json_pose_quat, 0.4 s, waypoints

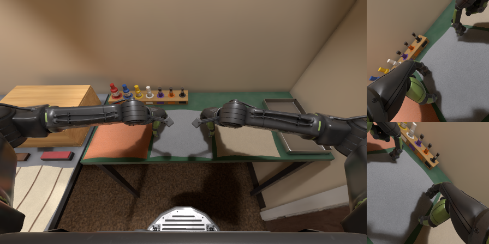R 467 -101 31, -1 0 -100, 97 25 -1, 60, tips 15 9 124, 24 84 125, 6 84 125, -10 40 66, -22 39 59. L 472 101 26, -3 1 -100, -95 30 3, 60, tips 15 -10 124, 24 -84 126, 6 -84 125, -10 -40 66, -21 -39 60. Base. Head 0 52. Camera 98 0 545, 62 0 -79, 0 -100 0
{"right": {"position": [0.467, -0.101, 0.031], "rotation": [0.002, -0.611, -0.792, 0.002], "gripper": 0.060, "thumb": [0.015, 0.009, 0.124], "index": [0.024, 0.084, 0.125], "middle": [0.006, 0.084, 0.125], "ring": [-0.010, 0.040, 0.066], "little": [-0.022, 0.039, 0.059]}, "left": {"position": [0.472, 0.101, 0.026], "rotation": [0.009, 0.592, -0.806, -0.010], "gripper": 0.060, "thumb": [0.015, -0.010, 0.124], "index": [0.024, -0.084, 0.126], "middle": [0.006, -0.084, 0.125], "ring": [-0.010, -0.040, 0.066], "little": [-0.021, -0.039, 0.060]}, "base": [0.000, 0.000, 0.000], "head": [0.001, 0.906]}

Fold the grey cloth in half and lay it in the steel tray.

{"right": {"position": [0.468, -0.100, 0.015], "index": [0.024, 0.085, 0.125], "ring": [-0.010, 0.041, 0.066], "little": [-0.021, 0.039, 0.059]}, "left": {"position": [0.474, 0.101, 0.014], "thumb": [0.015, -0.009, 0.124]}, "head": [-0.001, 0.905]}
